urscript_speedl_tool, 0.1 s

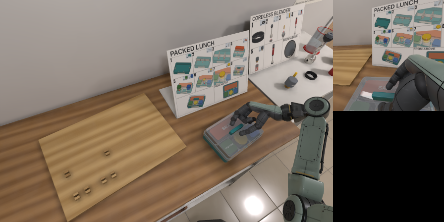R 339 642 406, -59 71 -38, -50 4 87, 19, tips 20 29 149, 20 83 150, 8 52 88, -13 49 79. Camera 1605, 6 80 59, 100 -8 0

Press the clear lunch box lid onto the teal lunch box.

speedl(in_tool([0.009, -0.001, -0.012, 0.00, 0.00, 0.00]), a=5)
rq_move(213)
set_thumb([0.000, 0.000, 0.000])
set_index([0.000, 0.000, 0.000])
set_middle([0.000, 0.000, 0.000])
set_ring([0.000, 0.000, 0.000])
